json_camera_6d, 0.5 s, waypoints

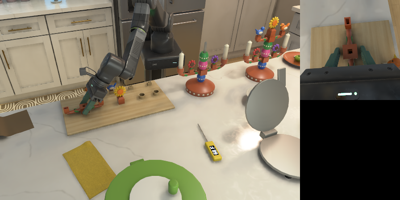R -276 31 1091, -57 77 29, -37 -55 75, 52. Base. Camera 1613, 0 -81 -59
{"arm": {"position": [-0.276, 0.031, 1.091], "rotation": [-0.737, -0.319, -0.596, -0.370, -0.548, 0.750], "gripper": 0.052}, "base": [0.000, 0.000, 0.000]}

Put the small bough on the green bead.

{"arm": {"position": [-0.276, 0.031, 1.091], "rotation": [-0.736, -0.321, -0.595, -0.373, -0.542, 0.753], "gripper": 0.000}, "base": [0.000, 0.000, 0.000]}
